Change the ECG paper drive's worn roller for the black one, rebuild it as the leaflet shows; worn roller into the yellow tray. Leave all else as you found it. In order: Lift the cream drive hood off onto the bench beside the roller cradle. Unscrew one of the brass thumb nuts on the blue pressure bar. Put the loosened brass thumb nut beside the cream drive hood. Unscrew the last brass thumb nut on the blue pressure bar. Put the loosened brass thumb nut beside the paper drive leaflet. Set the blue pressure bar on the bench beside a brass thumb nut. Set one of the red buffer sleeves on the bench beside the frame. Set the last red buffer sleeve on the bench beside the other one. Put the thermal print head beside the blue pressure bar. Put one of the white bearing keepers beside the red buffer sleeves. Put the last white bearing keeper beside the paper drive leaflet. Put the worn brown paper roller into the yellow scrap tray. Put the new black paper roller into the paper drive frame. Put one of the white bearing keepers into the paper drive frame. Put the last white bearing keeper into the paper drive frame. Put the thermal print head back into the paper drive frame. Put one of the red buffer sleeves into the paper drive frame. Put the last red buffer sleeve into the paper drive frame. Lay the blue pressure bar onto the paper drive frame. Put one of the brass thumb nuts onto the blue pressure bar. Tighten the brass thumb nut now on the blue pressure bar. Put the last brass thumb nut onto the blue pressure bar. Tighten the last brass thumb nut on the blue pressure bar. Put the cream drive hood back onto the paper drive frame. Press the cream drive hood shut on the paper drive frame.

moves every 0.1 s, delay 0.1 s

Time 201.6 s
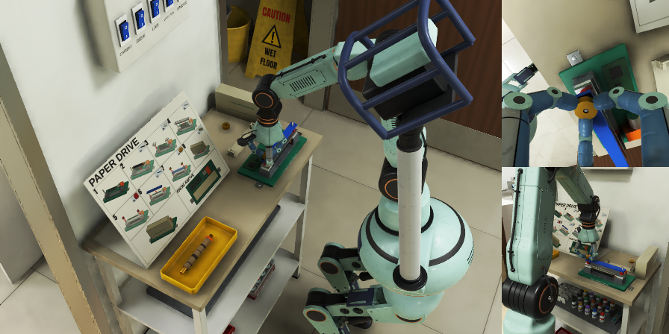C546 R515793545500600501502499600021t500482631i516509631m485509632e585686521

R499501501500558500500
R499501501500557500500
R499501501500558500500t500505498m510496493
R500500501501558500500
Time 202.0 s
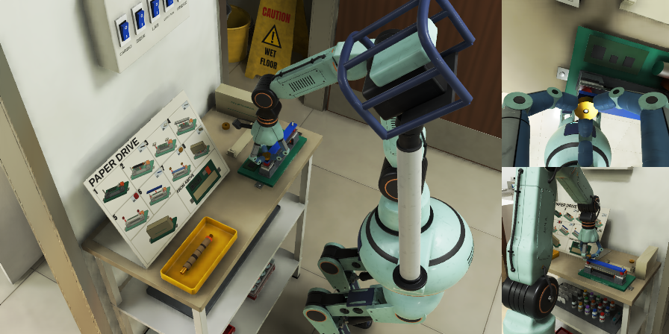C546 R515793545500600500578500563021t500482631i516510631m484509632e585686521

R500500501501554500500
R500501501500533500500
R500501501500511500500
hold
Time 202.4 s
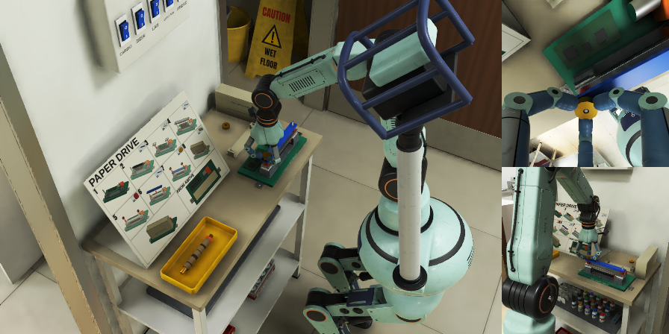C546 R515793545500600501600500496021t500482631i516510631m484509631e585686521

hold
R500500501500498500500t500503499i492496495m508497495
R501500501500492500500t500501500i497499499m503499499
R501500501499474500500t500499500i501500500m499500500
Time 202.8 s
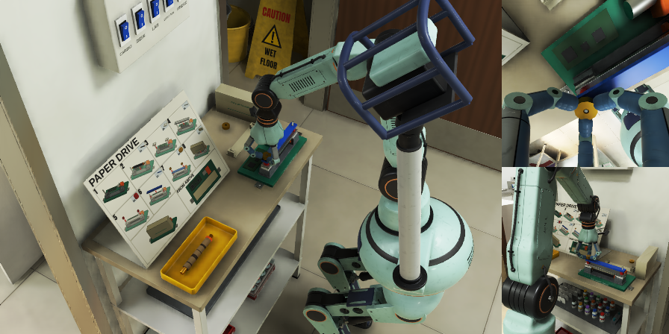C546 R515793546500600501600500495021t500482631i516510631m484509631e585686521

R500500501499456499500t500497500i503501500m498502500
R500500500500446499500t500495500i505502500m497503500
R501500500500441500500t500493501i506503501m496504500
R501500500500442500500t500495501
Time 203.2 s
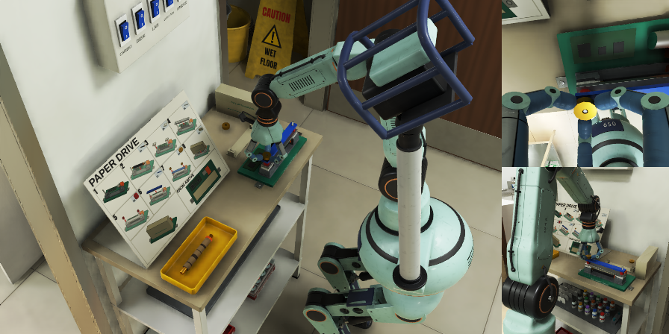C546 R515793546500600500587500550027t500479631i518511631m481511632e585686521

R500500500500442500500
R500500500500442500500
R500500500499442500500
R500500500499442499500
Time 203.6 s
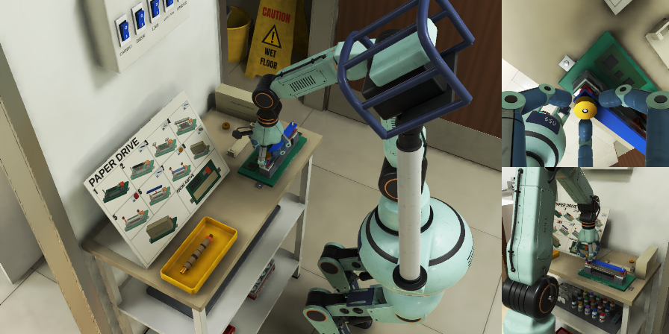C546 R515793546500600501517499599037t500474632i523513632m478513632e586686521

R500500500500441500500
R500500500500442500500
R500500500500443500500
R500500500500442500500
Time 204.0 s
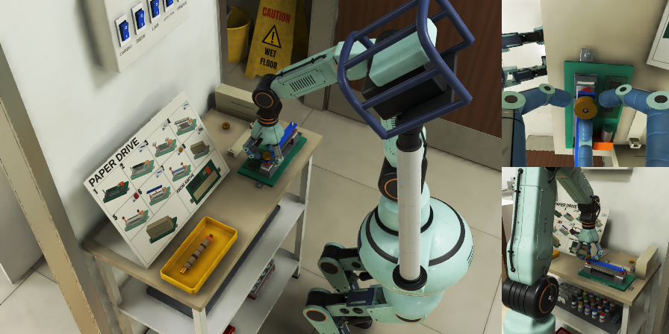C546 R515793546500600500435500576037t500473632i523513632m478513632e586686521

R500500500500442500500
R500500500500442500500
R500500500500442499500
R500500500500442499500
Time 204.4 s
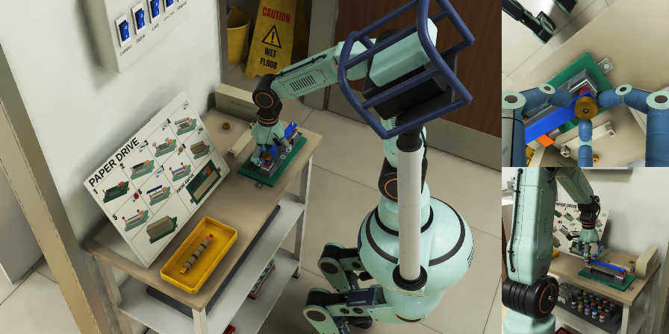C546 R515793546499600500400499498037t500473632i523513632m478513632e586686521

R500500500500442500500
R500500500500442500500
R500500500500442500500
R500500500500443500500
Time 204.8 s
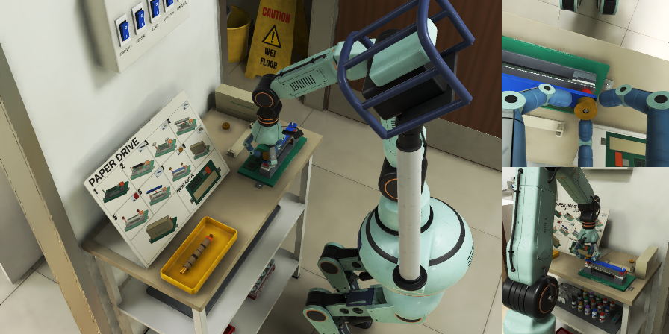C546 R515793546500600500439500421037t500473632i523513632m478513632e585686521

R500500500500443500500
R500500500500443500500
R500500500500443500500
R500500500500443500500
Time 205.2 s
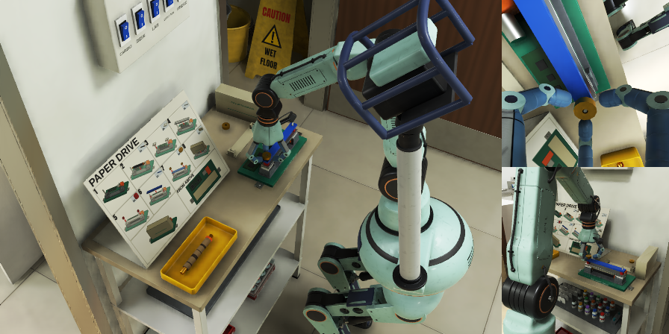C546 R515793546500600500522500402037t500473632i523513632m478513632e585686521

R500500500500446500500
R500500500500466500500
hold
hold
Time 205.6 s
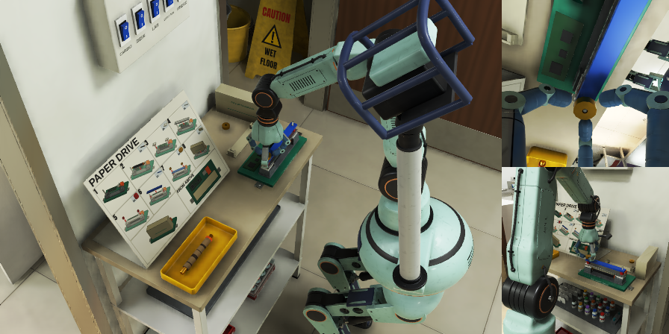C546 R515793546500600500581500441037t500473632i523513632m478513632e585686521

hold
R500500500500500500500t500506500i492495500m508495500
hold
Rt500505500i496497500m504498500
Rt500503500i497498500m499500500
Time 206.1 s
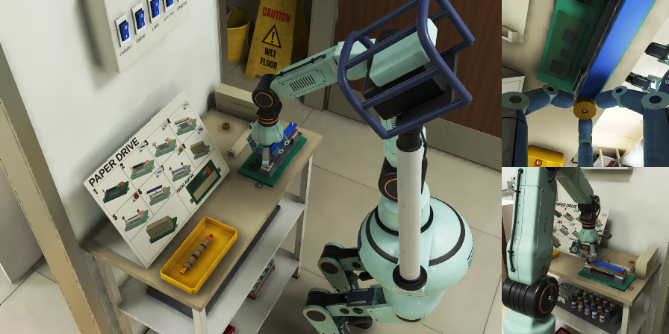C546 R515793546500600500582500442026t500478632i517510633m482510633e585686521

Rt500498500i499500500m501500500
Rt500501498i495497497m506497497
Rt500504497i492495494m510495494
Rt500502499i495497497m506496497
R499500501500513500500t500502499i495497497m506497497
R499500501500536500500i494497496m507496496
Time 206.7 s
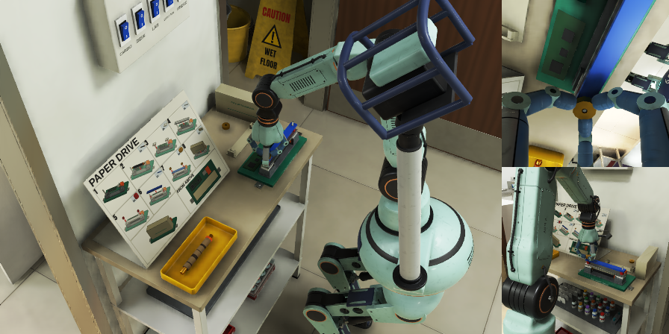C546 R515793545500600500582500442022t500480631i515509632m484509632e585686521

R499499500500552500500t500503498i492496495m508495495
R500499500500558500500t500504498i491496494m509494494
R500500501500558500500t500505497i489496493m510494493
R500499501500559500500t500506497i488495493m511493493
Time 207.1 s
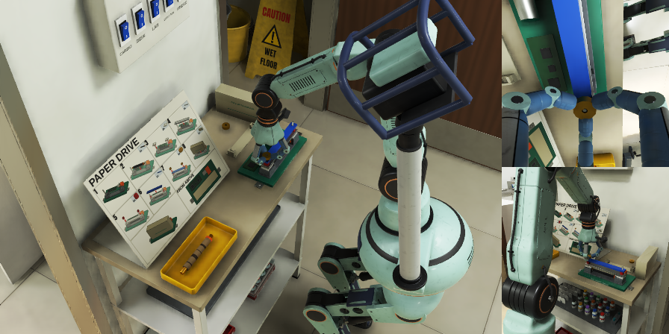C546 R515793545500600500527500404022t500480631i516508632m484509632e585686521

R500499501500558500500
R500499501500558500500
R500499501500558500500
R500499501500559500500
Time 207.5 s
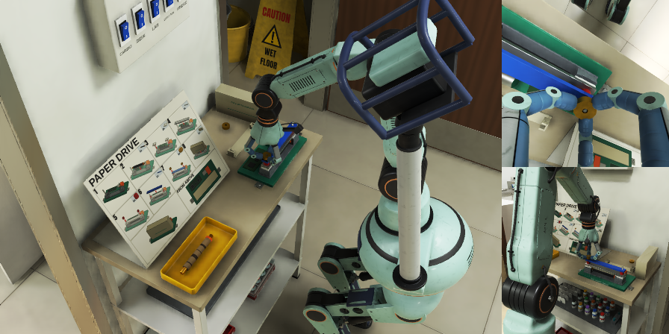C546 R515793545500600500443500418021t500481631i515508632m485509632e585686521

R500500501500558500500
R501500500500558500500
R501499500500558500500
R501499500500557500500
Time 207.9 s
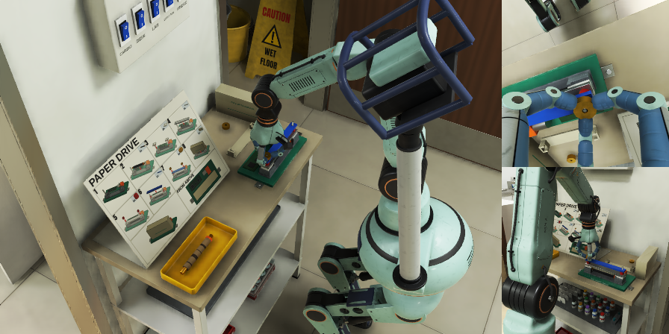C546 R515793546500600500400500493021t500481631i516508632m485509632e585686521

R501500500500558500500
R501500500500557500500
R500499500500558500500
R500499500500558501500
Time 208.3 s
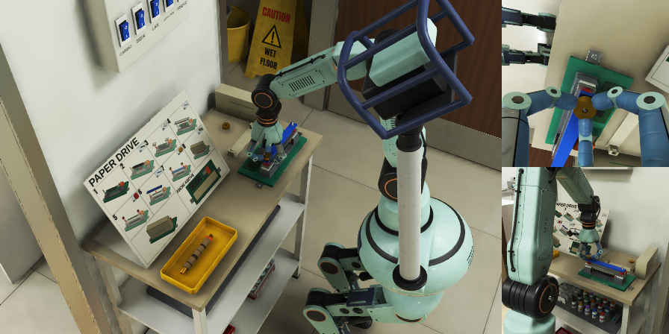C546 R515793546500600500431500572021t500480631i516508632m485509632e585686521

R500500500500558501500
R500500499500558500500
R500500499500558500500
R500500500500558500500
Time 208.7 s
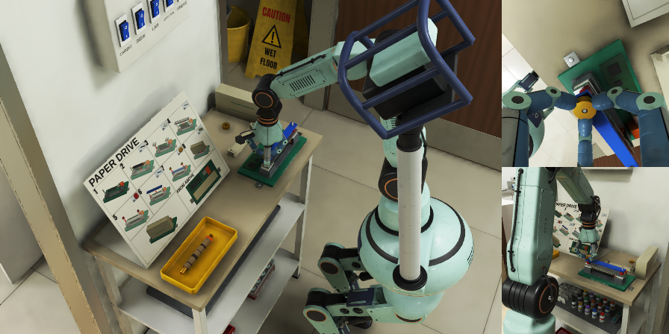C546 R515793546500600500512500599021t500480631i515508632m484509632e585686521

R500499500500558500500
R500500500501558500500
R499500500501557500500
R499500500500558500500
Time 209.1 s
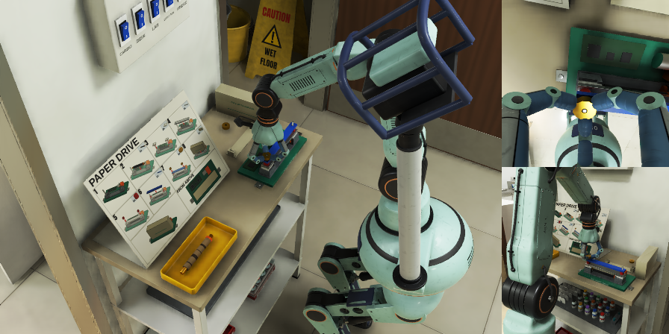C546 R515793546500600500584500554021t500480631i515508632m484509632e585686521

R499500500500545500500i488496493
R499500500500522500500
hold
hold
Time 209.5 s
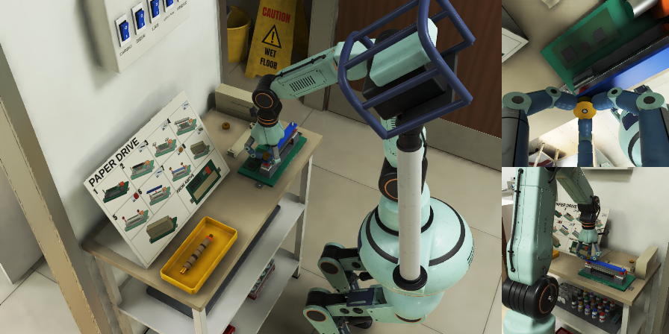C546 R515793546500600500600500495021t500481631i515509632m484509632e585686521

R499499500500498500500t500504498i491497495m508495495
R499499500500492500500t500501499i497499498m503498498
R499500500500474500500t500499500i501500500m499500500
R500500500500456500500t500497500i503501500m498502500
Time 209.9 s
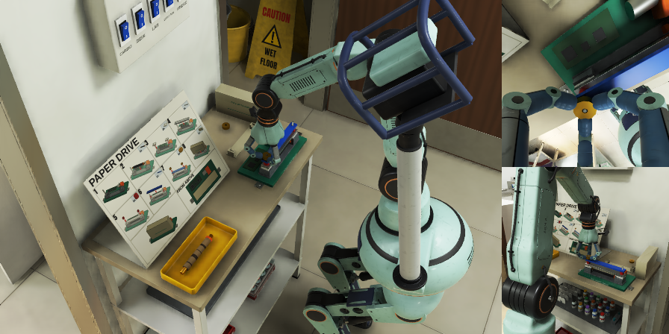C546 R515793546500600500600500499022t500480631i515509632m484509632e585686521

R500500500500445500500t500495500i504501500m497503500
R500500500500443500500t500494501i507503500m494505500
R500500500500443499500t500496501i507503500m495503500
R500500500500443499500i504502500
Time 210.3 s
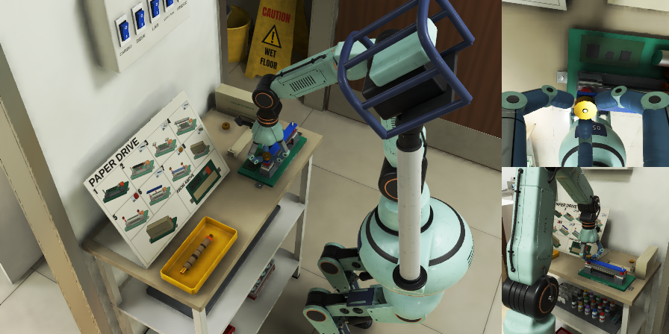C546 R515793546500600500573500568031t500475631i520511633m480512633e586686521

R500500500500442500500i501501500m499500500
R500500501500442500500
R500500501500442500500
R500500500499442500500
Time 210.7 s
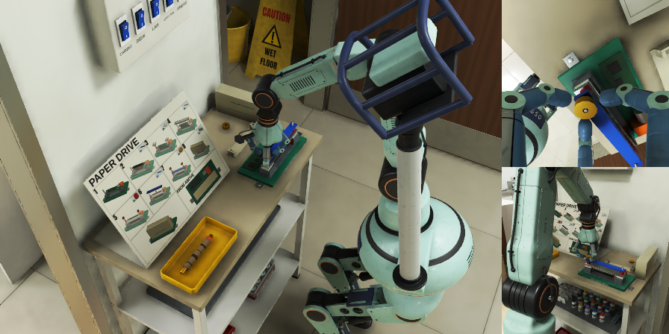C546 R515793546500600501495499600038t500473632i524514633m477513633e585686521

R500500500500442500500
R500500500500442500500
R500500500500442499500
R500500500500443499500
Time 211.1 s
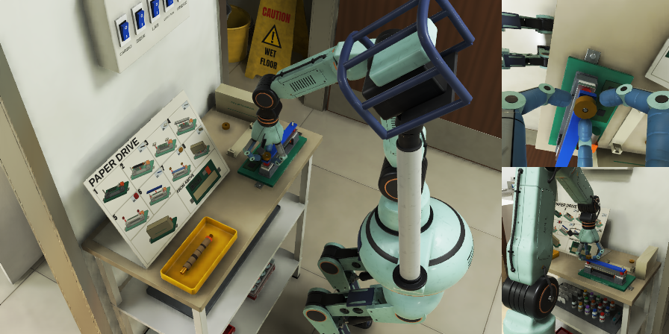C546 R515793546499600500419499559038t500473632i523514633m477513633e586686521

R500500500500443500500
R500500500500443500500
R500500500500442500500
R500500500500442500500
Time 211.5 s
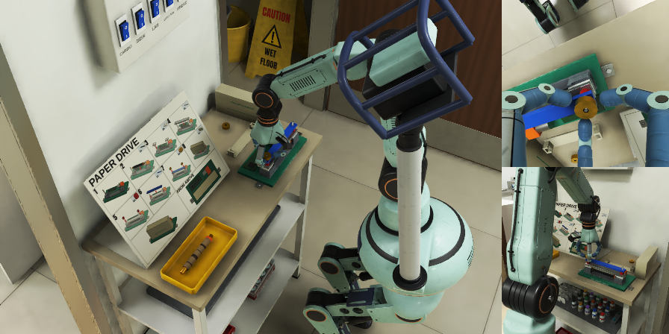C546 R515793546500600500403500476038t500473632i523514633m477513633e585686521

R500500500500443500500
R500500500500443499500
R500500500500443499500
R499500500500442500500
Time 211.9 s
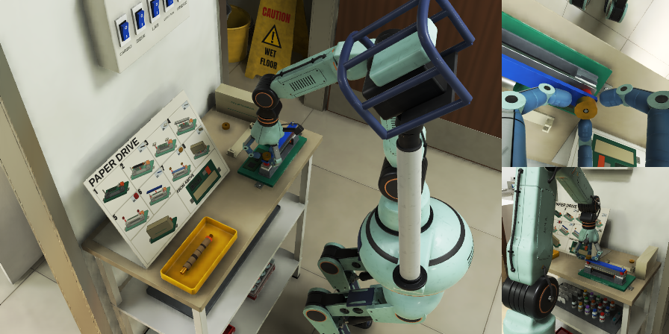C546 R515793546500600500457500410038t500473632i523514633m477513633e585686521

R500500500500443500500
R500500500500442500500
R500500500500442500500
R500500500500447500500
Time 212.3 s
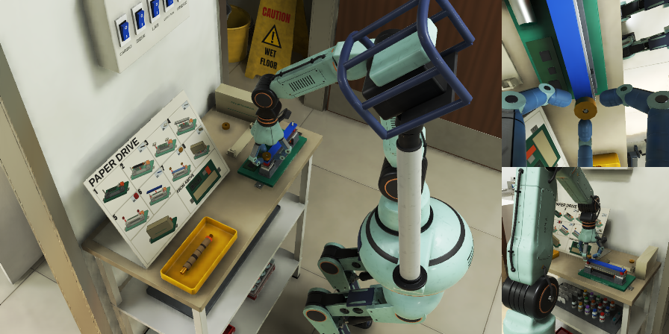C546 R515793546500600500543500410038t500473632i523514633m477513633e585686521

R500500500500467500500
R500500500500489500500
hold
hold
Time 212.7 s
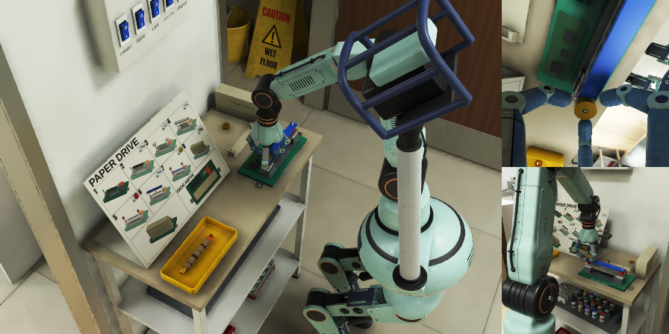C546 R515793546500600500582500443038t500473632i523514633m477513633e585686521

Rt500505500i495497500m505497500
Ri491495500m509495500
Rt500504500i496497500m505498500
Rt500503501i495497500m505498500
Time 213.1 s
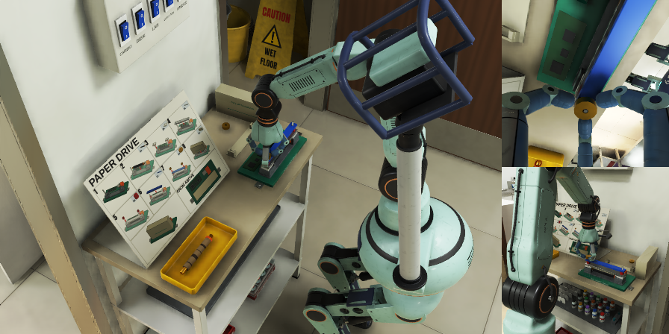C546 R515793546500600500582500442027t500478632i518510633m482510633e585686521

Rm500500499
Rt500503500i499500499
Rt500500499i498499499m502499499
Rt500502498i494497497m507496497
Rt500505496i490494494m511494494
